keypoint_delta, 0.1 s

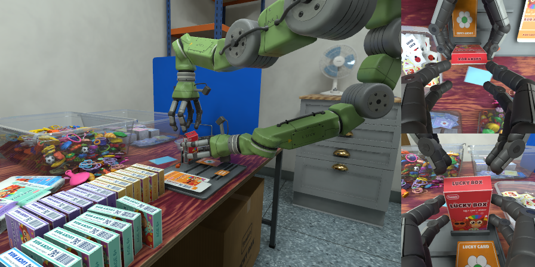R -26 212 802, -83 20 52, 53 0 85, 65, tips 18 -41 147, 18 40 146, -18 41 147, -18 -40 146. L -48 142 819, 0 100 0, -54 0 -84, 52, tips 19 34 147, 18 -34 147, -18 -34 147, -18 34 146. Base. Camera 269, 0 20 98, 100 -1 0

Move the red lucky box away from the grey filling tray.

R501500502505500505493500490t500505500i500495501m500495500r500505500 L497486495496501492506499512t500506500i500494500m500494500r500506500 B500500500
